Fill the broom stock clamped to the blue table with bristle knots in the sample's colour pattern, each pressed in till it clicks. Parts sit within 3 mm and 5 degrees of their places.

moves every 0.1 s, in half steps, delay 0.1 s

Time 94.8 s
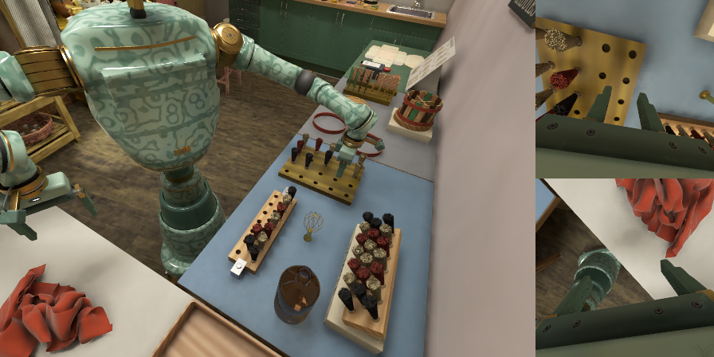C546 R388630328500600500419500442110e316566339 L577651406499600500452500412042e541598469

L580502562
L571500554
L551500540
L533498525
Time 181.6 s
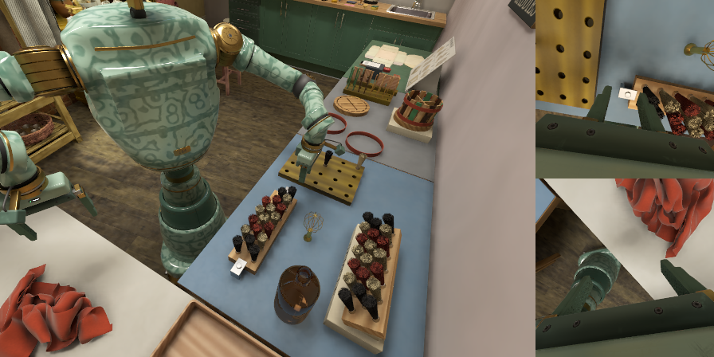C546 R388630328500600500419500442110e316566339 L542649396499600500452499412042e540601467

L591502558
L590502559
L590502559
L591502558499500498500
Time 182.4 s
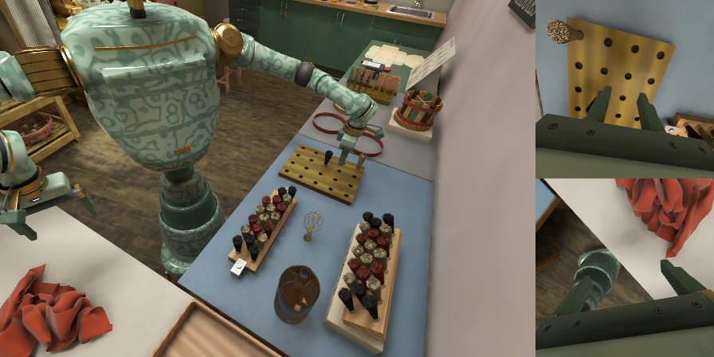C546 R388630328500600500419500442110e316566339 L582651421499600500452499412042e541595481

L588502556501500497500
L580502551
L569500543
L550500531
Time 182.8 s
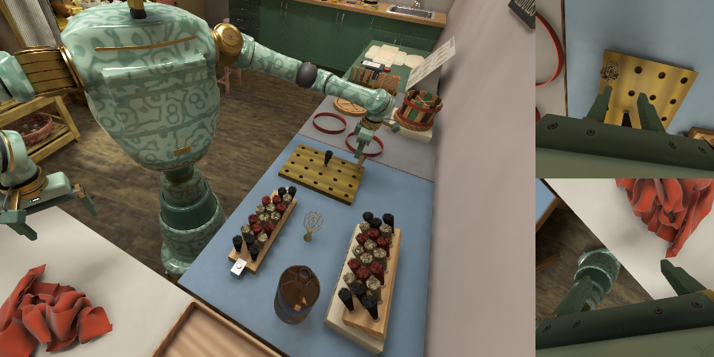C546 R388630328500600500419500442110e316566339 L599652433499600500452499412042e542595477

L532500519
L516498507
hold
hold
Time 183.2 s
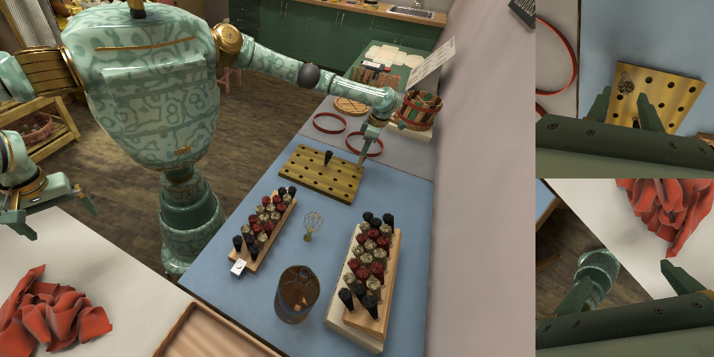C546 R388630328500600500419500442110e316566339 L605652436499600500452500412042e543594472

L500500500
hold
L500502500
L497518499
L493534500
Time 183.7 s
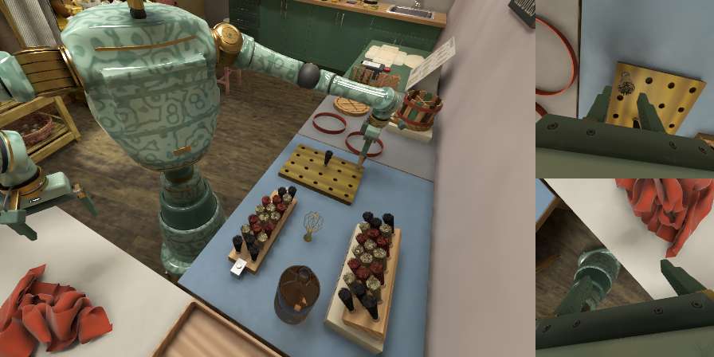C546 R388630328500600500419500442110e316566339 L605652436500600500452500412042e543594472

L496538500
L498530501
L500516500
hold
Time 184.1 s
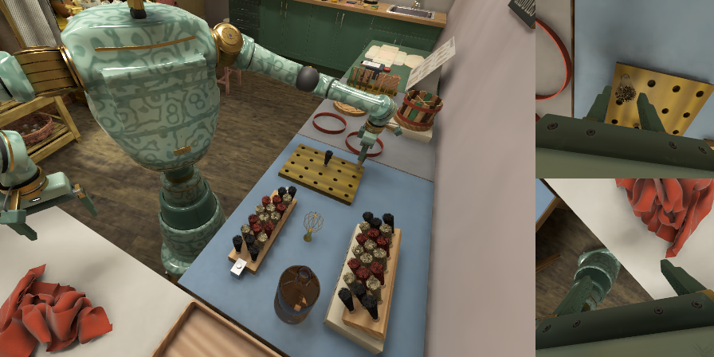C546 R388630328500600500419500441110e316566339 L604660436499600500452500412042e542596471

hold
L498498501499500498460
L498498501500500500460
L500498500500500500473
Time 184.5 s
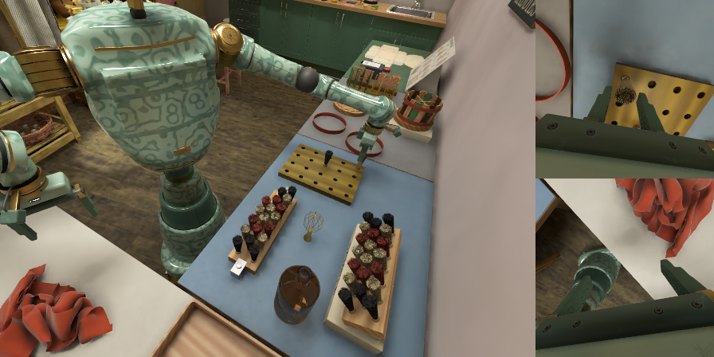C546 R388630328500600500419500442110e316566339 L604660436500600500452500412027e542597472

L500500500
hold
hold
hold
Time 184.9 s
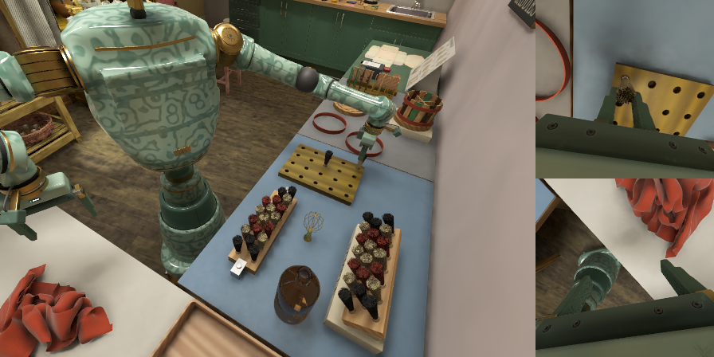C546 R388630328500600500419500442110e316566339 L604660436500600500452500412024e542597472

L500470500
L497438499
L489412497
L479400491
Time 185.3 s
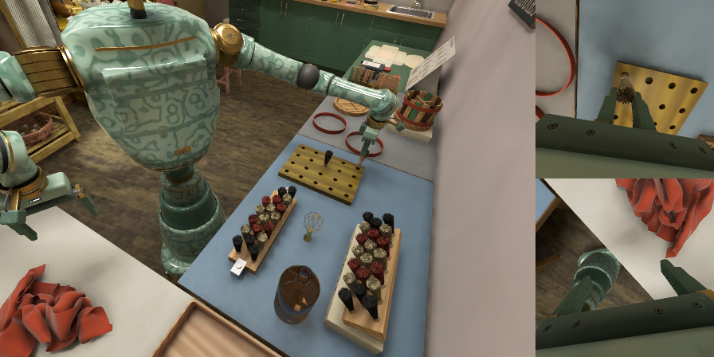C546 R388630328500600500419500442110e316566339 L604652436500600500452500412024e542595474

L457408478
L432428466
L411458454
L401484449500500504500
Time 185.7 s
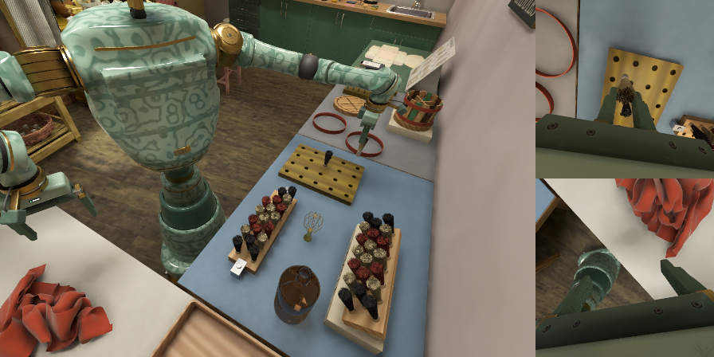C546 R388630328500600500419500442110e316566339 L594634430502600500452501412024e543589481

L397498446
L396502445
L394504446
L394502446
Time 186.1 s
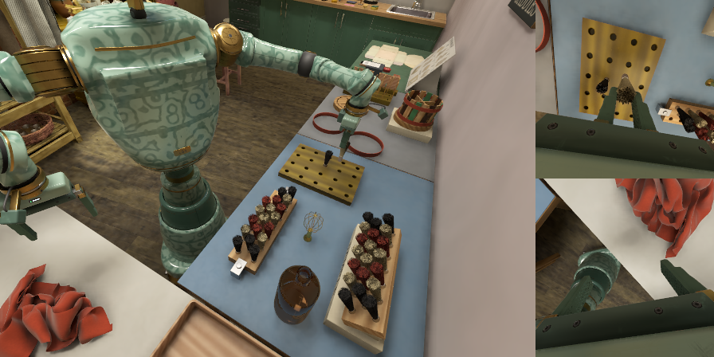C546 R388630328500600500419500442110e317566339 L573633419501600500452501412024e542587485

L396502445
L398502444
L398502444
L396500445
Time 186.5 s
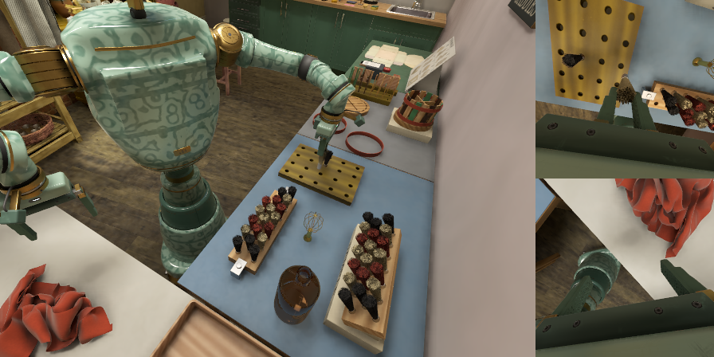C546 R388630328500600500419500442110e317566339 L551633407501600500452500412024e543589480

L397500446e502518439
L400500447e499518434
L402500446e496514426
L402504446e493510421
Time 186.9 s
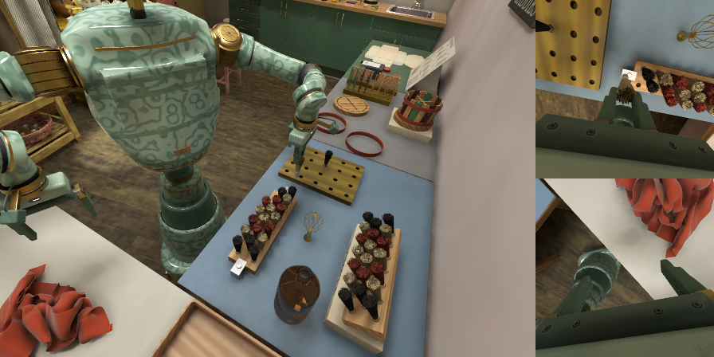C546 R388630328500600500419500441110e316566339 L530633396501600500452500412024e543592468

L409520446e485522423
L423538447
L454558460
L482570473
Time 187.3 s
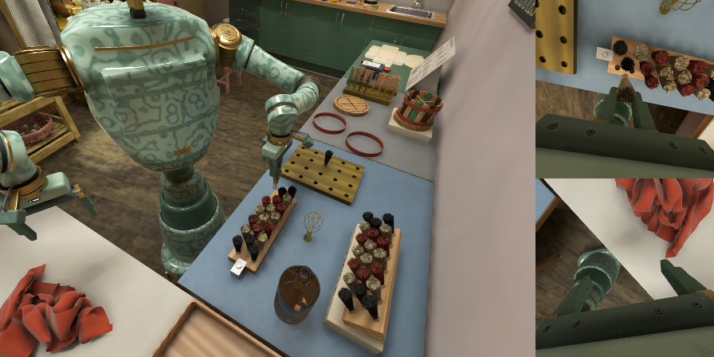C546 R388630328500600500419500442110e317566339 L511639384500600500452500412024e541596452

L499560487
L505542493
L505520497e490520503
L503506501
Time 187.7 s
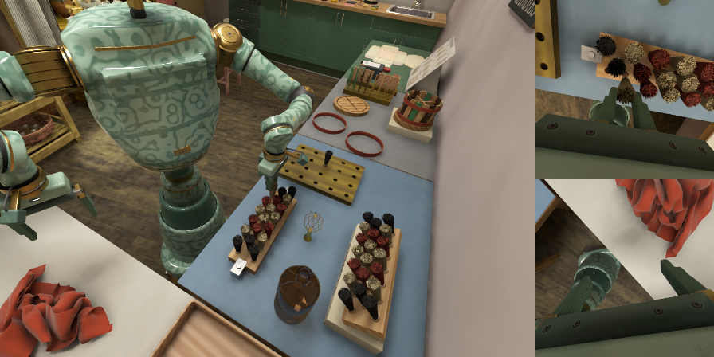C546 R388630328500600500419500441110e316566339 L511650381500600500452500412024e536605449

hold
hold
L500500500
L500500500
L500504500
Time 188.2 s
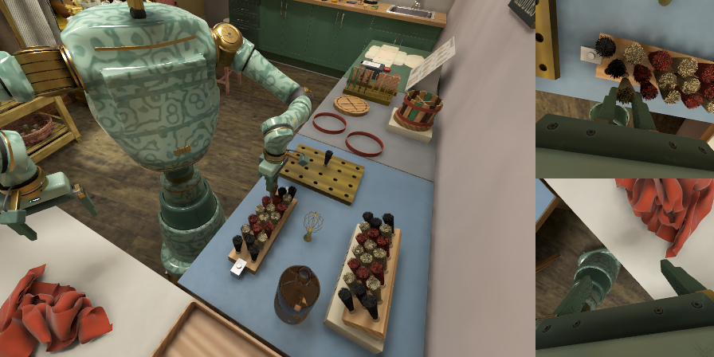C546 R388630328500600500419500442110e316566339 L511650381500600500452500412024e536606450

L498512501
L497516499
L497516499
L500520500
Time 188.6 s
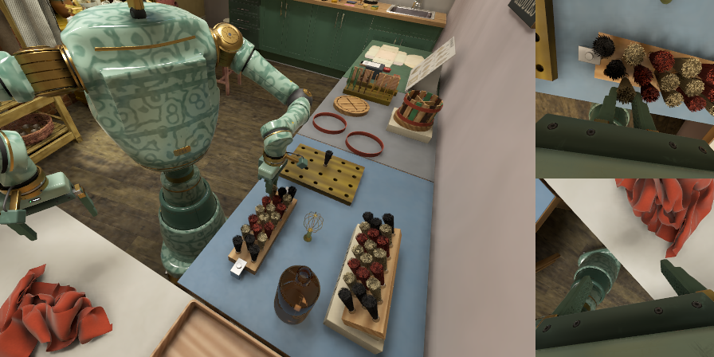C546 R388630328500600500419500442110e316566339 L511653381500600500452500412024e535607450

L500530500
L500532500
L500526500
L501524502
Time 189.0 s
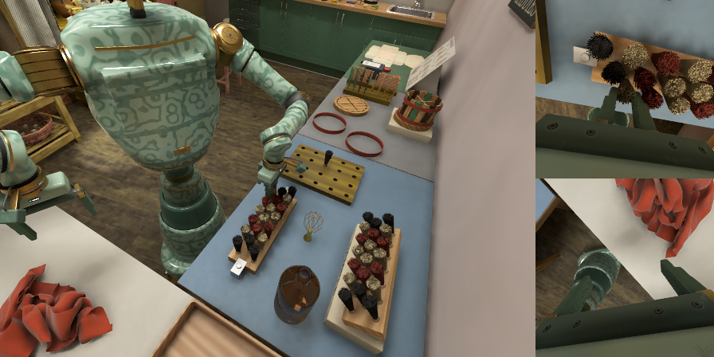C546 R388630329500600499419500441110e316566339 L510657381500600499452499412024e533610450

L502526499
L502518499
L500502500
L500496500
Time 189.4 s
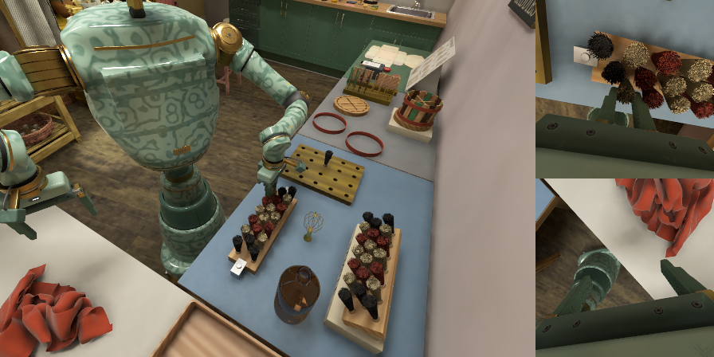C546 R387630329500600499419500441110e317566339 L510657381501600499452499412024e533610451

L500494500
hold
hold
hold
L502494499503500501510
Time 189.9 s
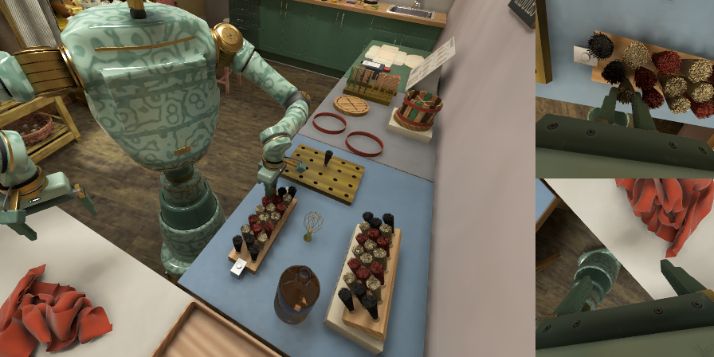C546 R388630328500600500419500442110e316566339 L510657381500600499452499412024e534610451

L502494499503500501506
hold
L498500501500500500500
L503484505e502498503
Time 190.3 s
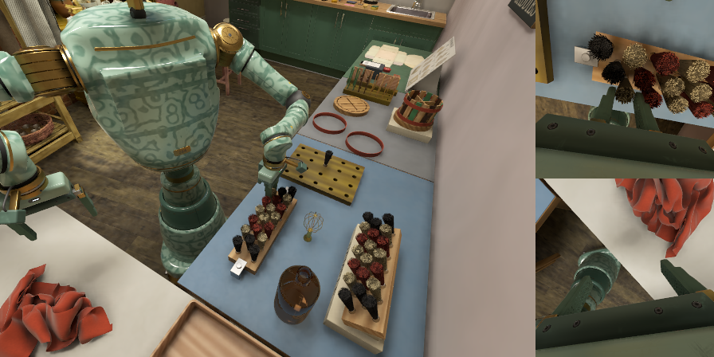C546 R388630328500600500419500442110e316566339 L511657381500600500452500412030e534609450

L510458513
L530452531
L554468554
L571488570500500500512
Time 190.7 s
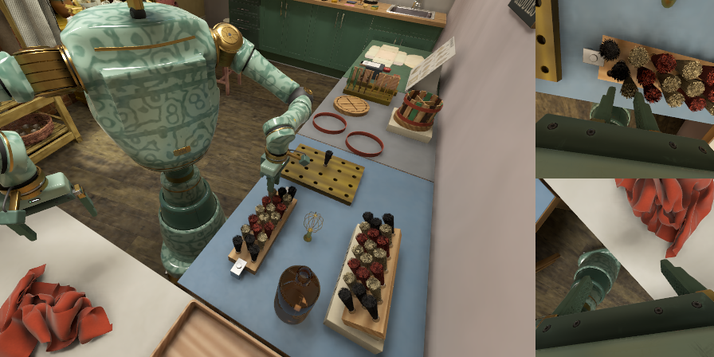C546 R388630328500600500419500442110e316566339 L514650384500600500452500412030e537605453

L575500574e513484590
L575504574e506484587
L575504574e503478584
L577504573e500472579
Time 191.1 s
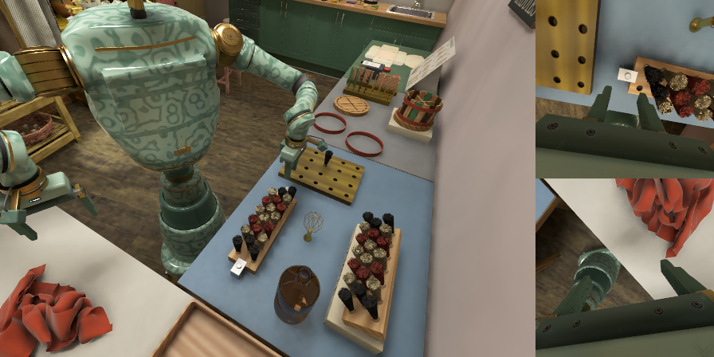C546 R388630328500600500419500442110e316566339 L530649399500600499452499412042e540601471

L577506573
L577506573
L577504573
L577502573
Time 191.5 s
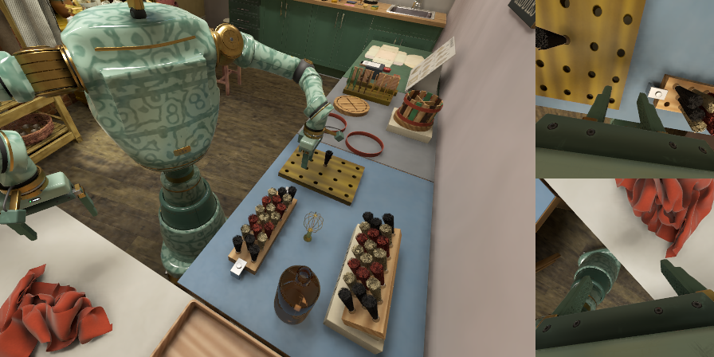C546 R388630328500600500419500442110e316566339 L546651415500600499452499412042e540594488

L576504571
L571504567
L562504559
L548502546
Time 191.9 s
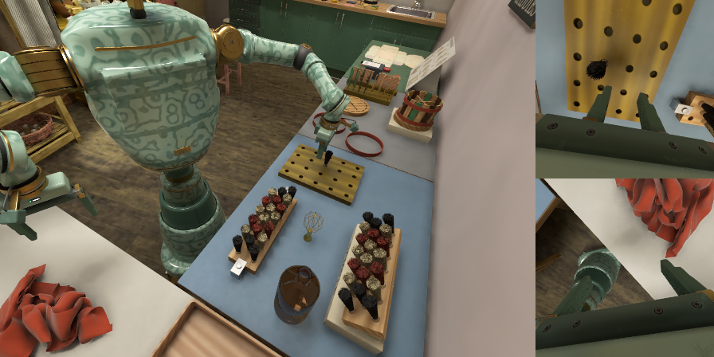C546 R388630328500600500419500442110e316566339 L563652430500600500452500412042e538585498

L533500534
L520500518
L509500508
L501500502
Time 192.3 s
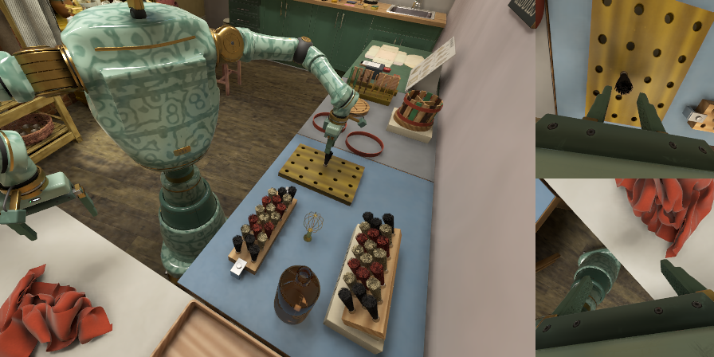C546 R388630328500600500419500442110e316566339 L571652438500600500452500412042e538581501

hold
hold
L498520501
L498538501
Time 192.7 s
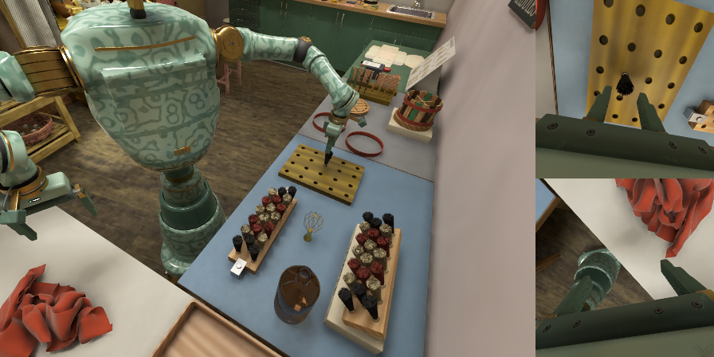C546 R388630328500600500419500442110e316566339 L571652438500600500452500412042e538580501

L500538500
L502528499
L500516500
hold
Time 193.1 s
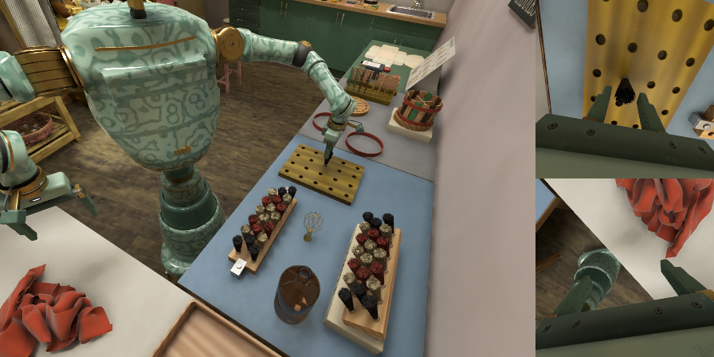C546 R388630328500600500419500441110e316566339 L571660438500600500452500412042e537584500

hold
L498498501500502500460
L498500501500502500460
L500500500500500500461
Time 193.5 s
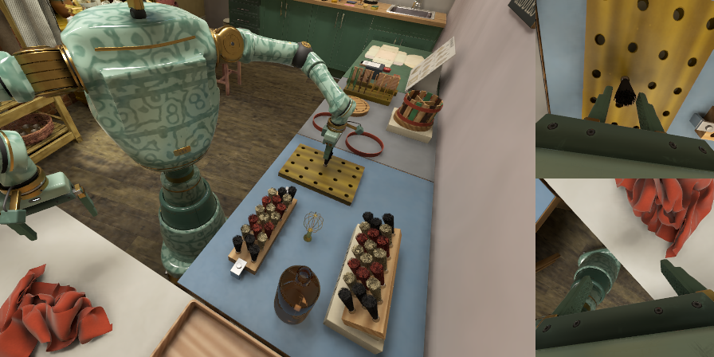C546 R388630328500600500419500442110e316566339 L571660438500600500451500413026e537584500

hold
hold
hold
L499470503
L498440501
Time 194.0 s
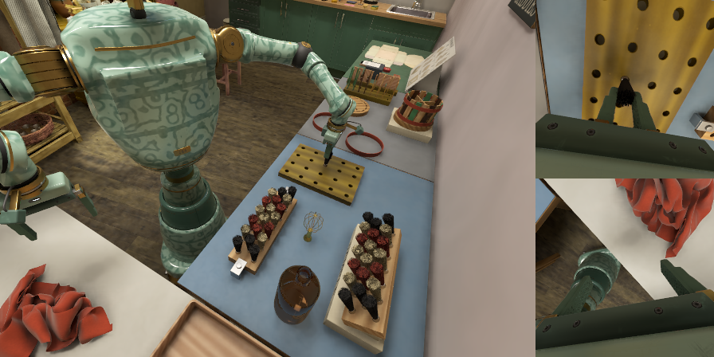C546 R388630328500600500419500442110e316566339 L571660438500600500452500412024e537585500

L494412497
L481400488
L461406472501500502500
L442426455
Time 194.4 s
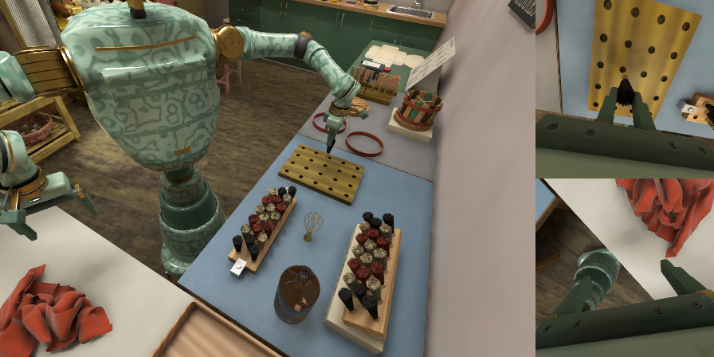C546 R388630328500600500419500442110e316566339 L568641436501600500452500412024e537577502

L425458439
L416484431
L411498427
L409500428
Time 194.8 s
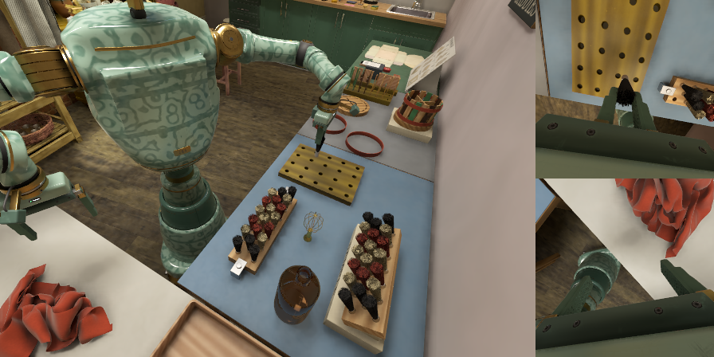C546 R388630328500600500419500442110e316566339 L552633423500600500452500412024e540582496

L410500429
L412500428
L412500428
L415504429
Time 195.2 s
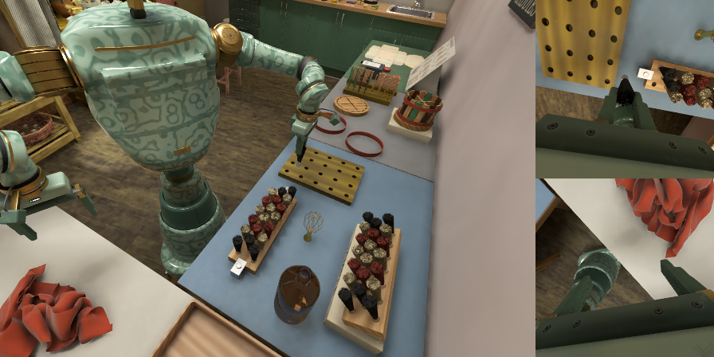C546 R388630328500600500419500442110e317566339 L533633407500600500451500413024e542591481

L421520432e493536412
L432542438e483548422
L456562456e476556451
L482570473e475556480
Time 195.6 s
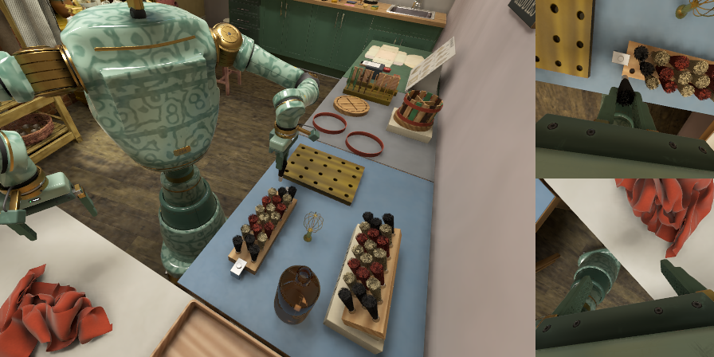C546 R388630328500600500419500442110e317566339 L517639394500600500451500413024e541598462

L497562488
L501542495
L502522499
hold
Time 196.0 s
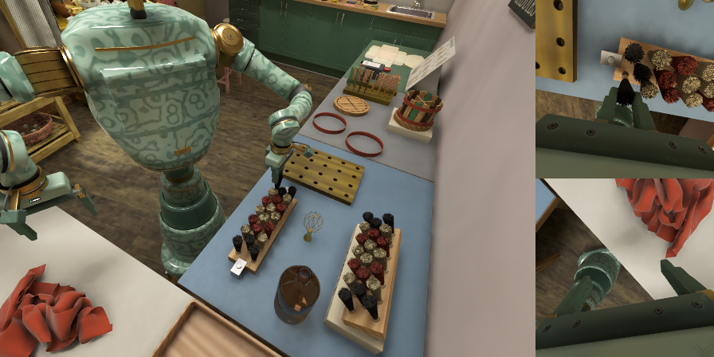C546 R388630328500600500419500442110e316566339 L516651391500600500452500412024e537607460

hold
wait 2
L500506500
L501514497
L501518497
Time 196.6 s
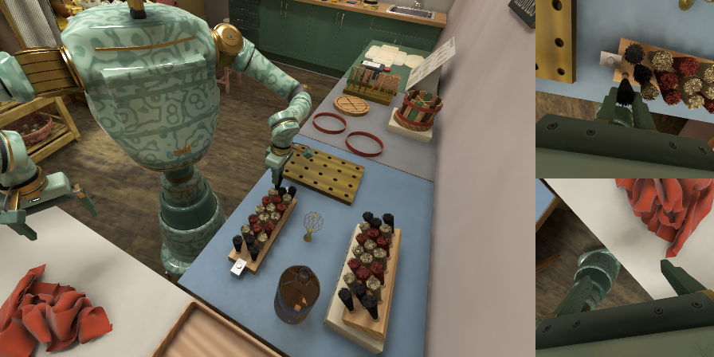C546 R388630328500600500419500442110e316566339 L516651391500600500452500412024e536608460

L500518500
L500526500
L500532500
L500528500
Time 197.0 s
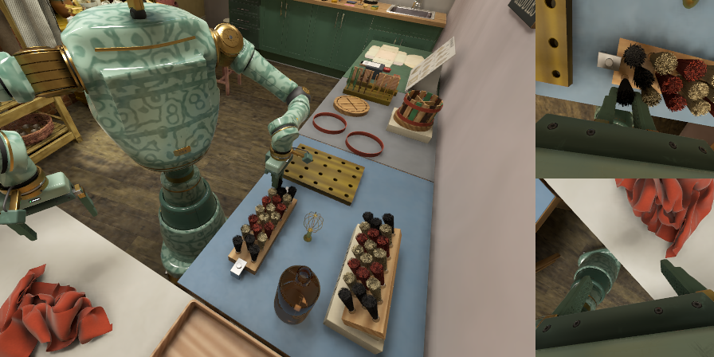C546 R388630328500600500419500442110e316566339 L516656391500600500452500412024e535611460

L501522502
L500524500e488518503
L500522500
L500508500
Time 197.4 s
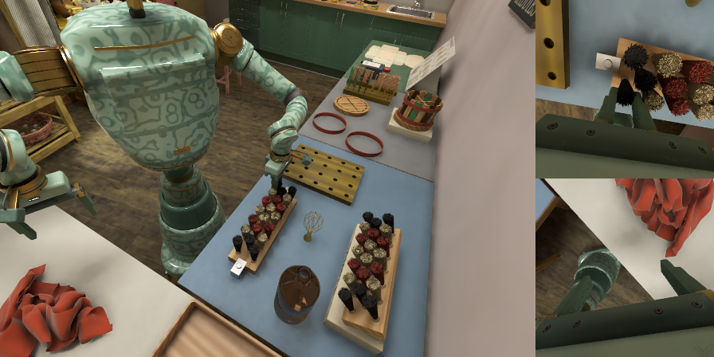C546 R387630329500600499419500441110e316566339 L516658391500600499452499412024e534613461

L500496500
L500492500
hold
hold
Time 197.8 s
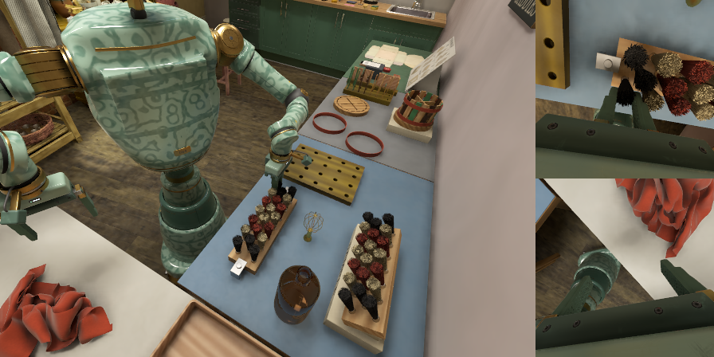C546 R388630328500600500419500442110e316566339 L516658391500600499452499412024e534612461

hold
L500492500502500499510
L500492500502500499506
hold
hold
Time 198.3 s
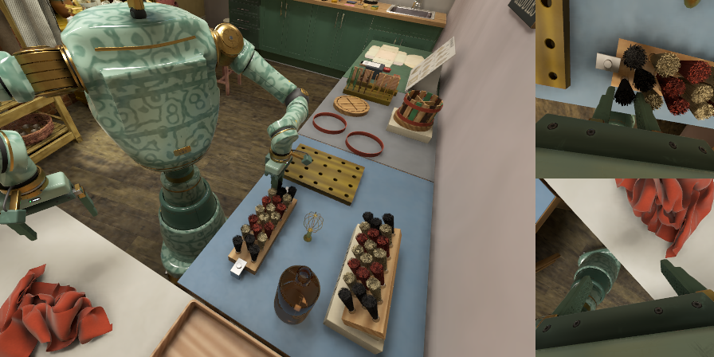C546 R388630328500600500419500442110e316566339 L516657390500600499452500412030e534612461

L501496502
L499466503
L500432504
L505410516
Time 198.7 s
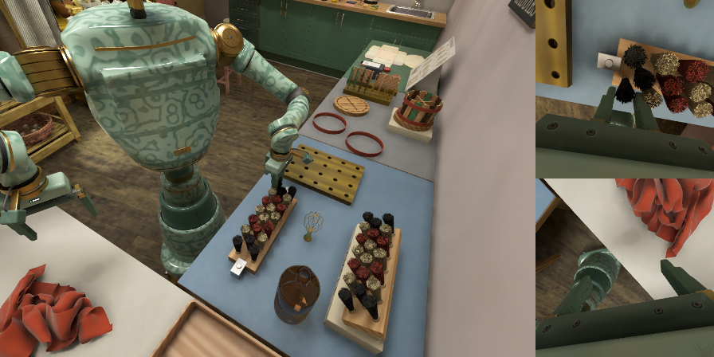C546 R388630328500600500419500442110e316566339 L516654391500600500452500412030e535610460

L513406534501500502540e533434520
L521414557501500502540e528438548
L527428574501498502540e522440570
L527442575501498502540e514446575
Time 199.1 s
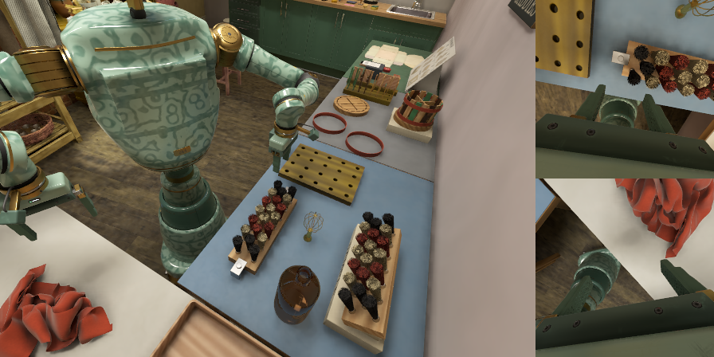C546 R388630328500600500419500441110e316566339 L519635397500600499451500413070e542597465

L524452565
L519466549
L515478533
L507488517
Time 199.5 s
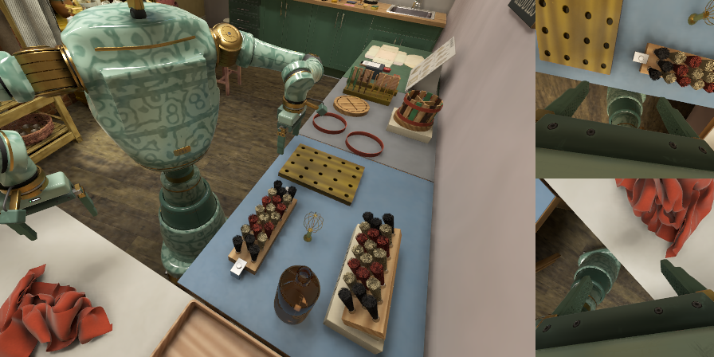C546 R388630328500600500419500442110e316566339 L524625410500600499452499412110e544587479

hold
hold
hold
hold
